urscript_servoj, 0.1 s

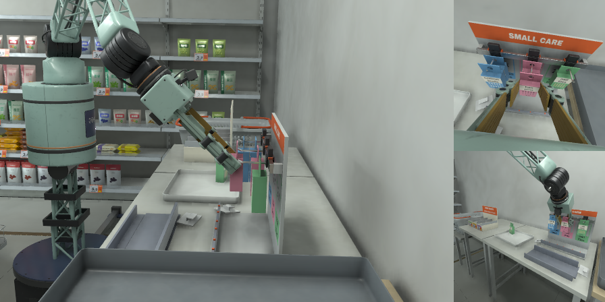R joints 61 67 61 61 45 77, 767 -885 212, 71 0 -71, -1 -100 0, 53. Torso joints 222. Base. Camera 780 -1871 458, -2 97 -22, 100 2 2
servoj([1.0587, 1.1676, 1.0624, 1.0628, 0.7831, 1.3451])
rq_move(178)
set_torso([0.222])
set_base([0.000, 0.000, 0.0000])

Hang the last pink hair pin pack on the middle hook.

servoj([1.0474, 1.1872, 1.0280, 1.0581, 0.7854, 1.3647])
rq_move(180)
set_base([0.000, 0.000, 0.0001])
